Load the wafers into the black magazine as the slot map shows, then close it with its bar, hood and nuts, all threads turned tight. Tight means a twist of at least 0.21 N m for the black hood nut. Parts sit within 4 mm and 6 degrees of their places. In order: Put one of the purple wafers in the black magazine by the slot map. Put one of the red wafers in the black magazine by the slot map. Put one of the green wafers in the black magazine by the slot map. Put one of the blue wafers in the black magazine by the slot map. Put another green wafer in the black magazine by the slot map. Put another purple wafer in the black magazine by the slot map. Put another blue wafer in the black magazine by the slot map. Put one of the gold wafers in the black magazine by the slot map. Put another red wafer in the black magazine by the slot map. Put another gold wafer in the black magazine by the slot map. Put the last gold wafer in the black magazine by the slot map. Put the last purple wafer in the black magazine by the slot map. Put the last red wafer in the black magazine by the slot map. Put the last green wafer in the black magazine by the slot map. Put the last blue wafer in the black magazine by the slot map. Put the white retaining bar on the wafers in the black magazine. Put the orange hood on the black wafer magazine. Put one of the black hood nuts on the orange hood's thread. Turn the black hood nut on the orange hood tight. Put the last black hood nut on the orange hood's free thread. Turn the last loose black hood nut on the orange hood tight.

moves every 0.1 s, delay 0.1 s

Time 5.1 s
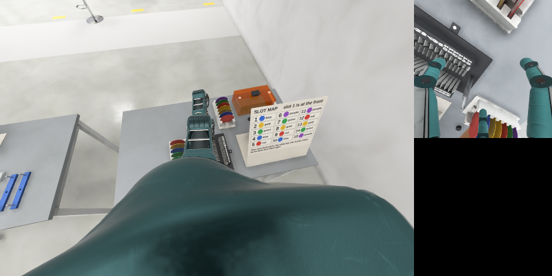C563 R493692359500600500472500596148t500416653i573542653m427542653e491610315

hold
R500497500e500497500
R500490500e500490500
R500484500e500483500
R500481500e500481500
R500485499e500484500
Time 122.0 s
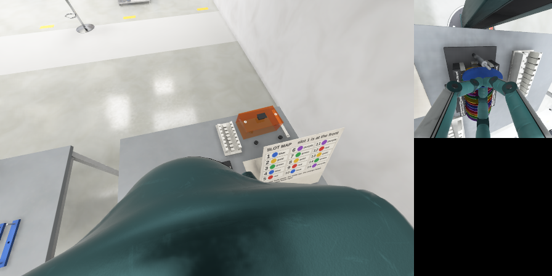C563 R534695261466594493409469527000t500493652i506503652m492505652e481645236

R501513500
hold
hold
hold
hold
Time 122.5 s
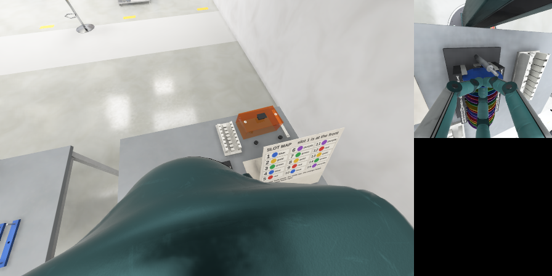C563 R534700261466594493409470527000t500493652i506503652m492505652e480645236

Rm515491490
Rt500505496i491495493m510494493
Rt500496499i502501498m500500498
Rt500490501i509505500m493504500
Rt500490501i510506501m492504500
Rt500491502i511506502m493504501
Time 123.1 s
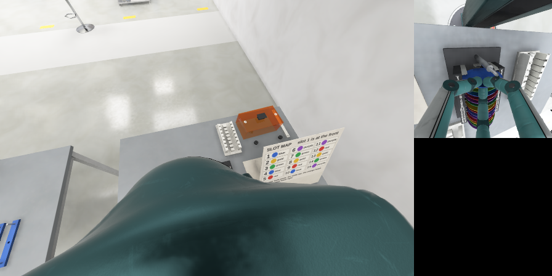C563 R534700260467594493409470527013t500485652i512507651m487507652e480645236

Rt500497501i505503501m496502501
Rt500499500i501501500m499501500
R500498500m500500501
R500486501
R500474501
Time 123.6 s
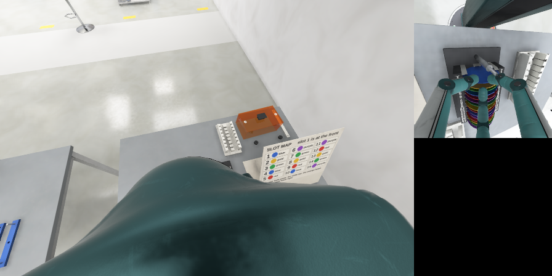C563 R534699260466594493409469527021t500481652i517510652m484509652e480645236

R500471500
R500475499
R500485500
hold
hold
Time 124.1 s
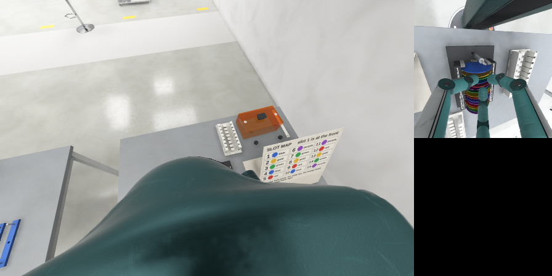C563 R534687261467594493409470527021t500481652i516509652m484509653e482645237

hold
Rt500497502i502501502m497502501
Rt500481505i516509505m483510504
Rt500462506i536521506m463521505
Rt500448501i549528500m451529500
Rt500454496i543525495m457525495
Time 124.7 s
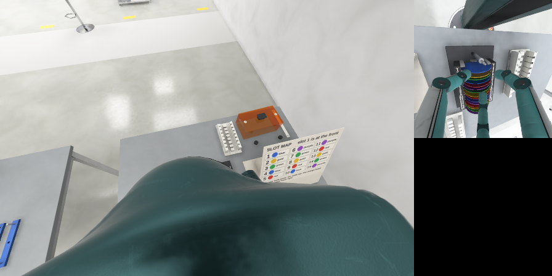C563 R534687261467594493409470527090t500447659i546527659m454527659e482646237

Rt500470494
Rt500484496m488507496
Rt500493498
hold
hold
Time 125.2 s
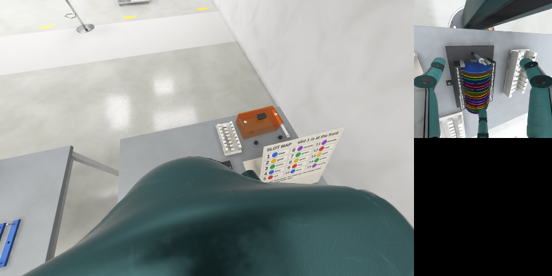C563 R534687261467594493409470527148t500415653i572542653m427542652e482646237

R491496512501498500500t500508500i497498500m503498500
R482491526503494499500t500514500i492496500m508495500
R472487538507484498500i490494500m510494500
R464484545510476497500t500509500i490494500m510494500
R458482547512471497500t500505500i490494500m509495500
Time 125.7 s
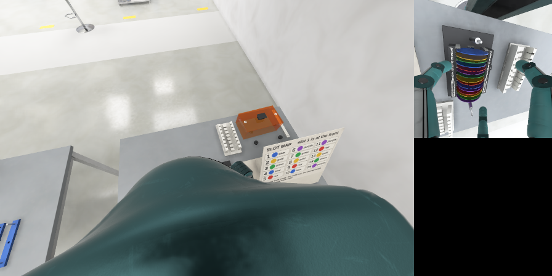C563 R525683273470595494405471510130t500428653i564537653m436537653e483645233

R455481545512469497500t500505500i490494500m510494500
R452480542512468497500t500505500i490494500m510494500
R449480539512468497500t500506500i490494500m510494500
R445480535511468497500t500507500i490494500m510494500
R442480531510468497500t500508500i490494500m510494500
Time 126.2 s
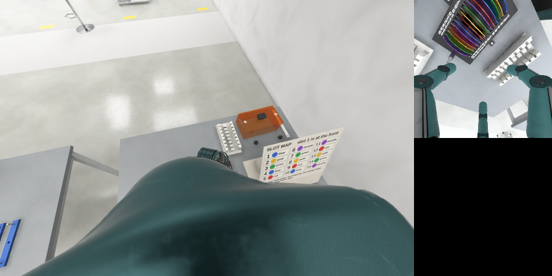C563 R497672297481598499418484446099t500437653i548528653m451528653e495646231

R441480526509468496500t500508500i490494499m510494500
R439481521509468495500t500508500i490494494m510494495
R437481516508468495500t500509499i490494489m510494490
R436481512507468495500t500508499i489494485m510494486
R437482508506470495500t500511496i496498493m508495488
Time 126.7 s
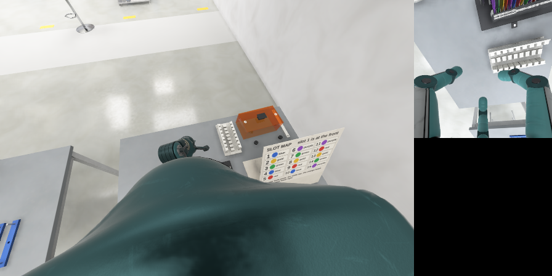C563 R468663307490599505456500410069t500449652i533519645m466520646e495647243

R440483504504474496500t500512492i496498494m504498493
R452487501502484498500t500511490m502499497
R466490500501492499500t500511487
R483495500t500507496i497499498m503498498
R495498500t500499501i500500499m501500500
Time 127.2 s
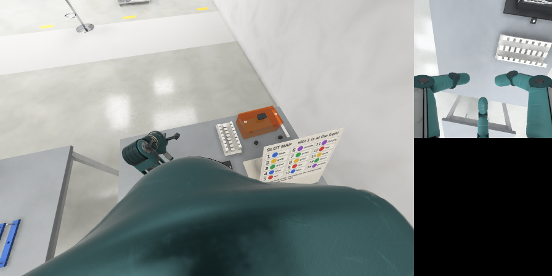C563 R443656308495600508487507401047t500468639i527516637m473516636e481645256

Rt500500499
Rt500501499i498499499m502499499
Rt500501498i500500501m499500500
R499505500t500501499i499499500m501499500e500505500
R499514500t500501497i501501501m499501501e500514500
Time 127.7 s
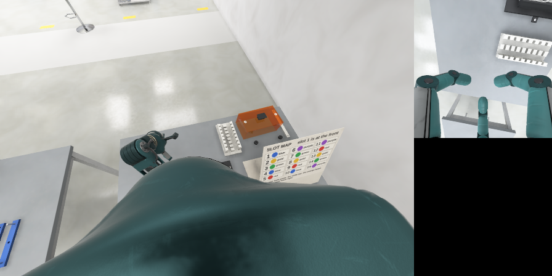C563 R443656308494600508487507401046t500467639i526515636m474515636e481645256

R500521500e501521499
R501522500e501522499
R500520500e500521500
R500514500e499516501
hold
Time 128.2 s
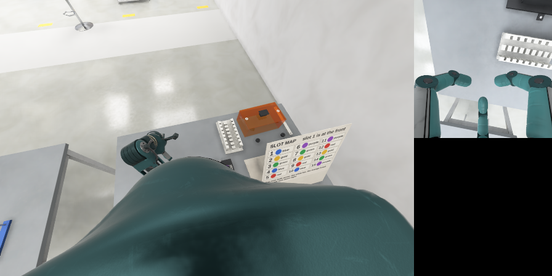C563 R443656308494600508487507401046t500469636i527516637m473515637e481645256

hold
hold
hold
hold
B499500497
B497500492
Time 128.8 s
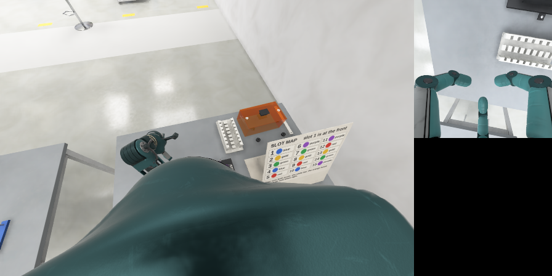C563 R443656308494600508487507401046t500469636i527516637m473515637e481645256

B494500484
B490500475
B487500467
R501499499 B484501461
B481501454
